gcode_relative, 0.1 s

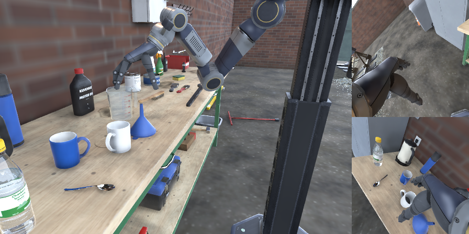R 358 -571 248, 20 5 -98, 44 -90 4, 96, tips 15 -12 123, 21 106 124, 4 106 125, -13 107 122, -28 104 102. L 493 -45 338, 0 0 -100, -100 0 0, 96, tips 15 12 123, 21 -106 124, 4 -106 125, -13 -107 122, -28 -104 102. Camera 989 -226 422, -88 -30 -36, -32 95 1

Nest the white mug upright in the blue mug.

T1 G91 G1 X-2.0 Y-8.6 Z-9.8 A0.7 B-0.4 C-4.2 S96.0
